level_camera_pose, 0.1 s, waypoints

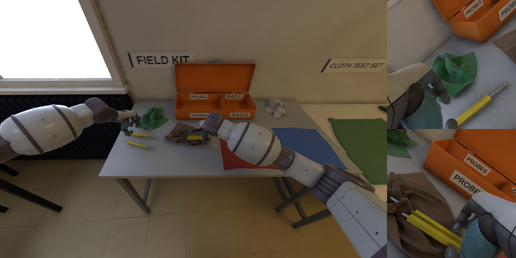R 61 623 543, 0 100 0, -4 0 100, 12, tips 24 34 134, 26 79 136, 8 55 81. L -348 581 571, 0 100 -1, -26 -1 -96, 18, tips 24 -32 133, 25 -85 135, 9 -55 92. Base. Head 0 45. Camera 1448, 0 71 71, 100 0 0
R515656386500600500496500600012t500500500i500500500m500500500 L413645393500600499474499404018t500500500i500500500m500500500 B500500500 E500500

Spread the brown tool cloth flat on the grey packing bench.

R515656386500600500496500600000t500504499i501496498 L427641391500600500471500404025t501506501i499495500 E501497
